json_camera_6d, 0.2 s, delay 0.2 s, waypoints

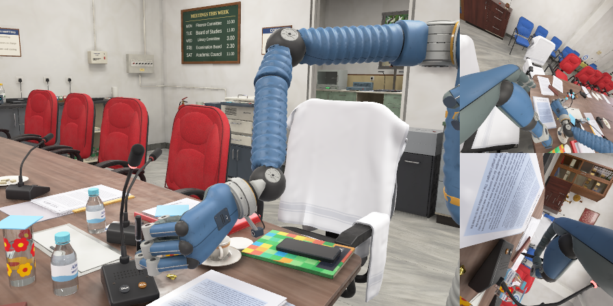R -189 200 868, -96 22 18, -9 34 -93, 0, tips 30 59 176, 33 85 179, 11 73 101, -18 69 90. L 351 -95 587, -58 35 74, 64 -36 68, 154, tips 26 17 196, 37 -167 199, 7 -168 200, -22 -169 194. Camera 488, 1 -98 -19
{"right": {"position": [-0.189, 0.200, 0.868], "rotation": [0.264, 0.914, 0.309, -0.095, 0.343, -0.934], "gripper": 0.000, "thumb": [0.030, 0.059, 0.176], "index": [0.033, 0.085, 0.179], "middle": [0.011, 0.073, 0.101], "ring": [-0.018, 0.069, 0.090]}, "left": {"position": [0.351, -0.095, 0.587], "rotation": [-0.504, -0.864, 0.013, 0.640, -0.363, 0.678], "gripper": 0.154, "thumb": [0.026, 0.017, 0.196], "index": [0.037, -0.167, 0.199], "middle": [0.007, -0.168, 0.200], "ring": [-0.022, -0.169, 0.194]}}

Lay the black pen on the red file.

{"right": {"position": [-0.091, 0.152, 0.915], "rotation": [0.429, 0.903, -0.009, -0.279, 0.124, -0.952], "gripper": 0.000, "thumb": [0.031, 0.068, 0.172], "index": [0.035, 0.077, 0.174], "middle": [0.011, 0.072, 0.102], "ring": [-0.018, 0.069, 0.089]}, "left": {"position": [0.350, -0.095, 0.587], "rotation": [-0.503, -0.864, 0.013, 0.639, -0.361, 0.679], "gripper": 0.154, "thumb": [0.026, 0.017, 0.196], "index": [0.037, -0.167, 0.199], "middle": [0.007, -0.168, 0.200], "ring": [-0.022, -0.169, 0.194]}}
